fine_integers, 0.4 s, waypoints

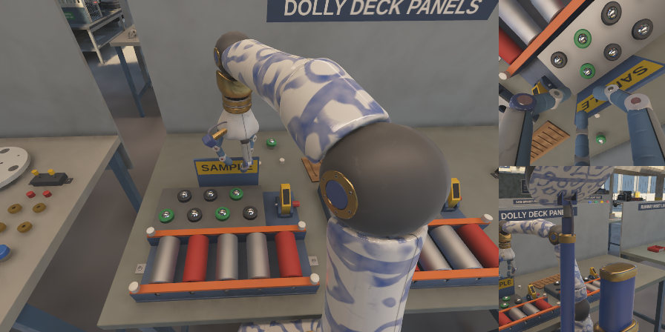R 453 152 1029, -2 0 -100, 93 36 -2, 35, tips 0 -26 146, 22 13 146, -22 13 146. Base. Camera 23 147 1418, 73 -3 -69, -5 -100 0
45262,15179,102880,-17705,-25784,157,3532,0,-2553,14609,2233,1269,14642,-2220,1308,14646,0,0,0

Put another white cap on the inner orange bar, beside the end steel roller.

58297,10185,100722,-19742,-24327,77,3517,0,-2563,14608,2212,1247,14638,-2224,1322,14641,-16,20,-1
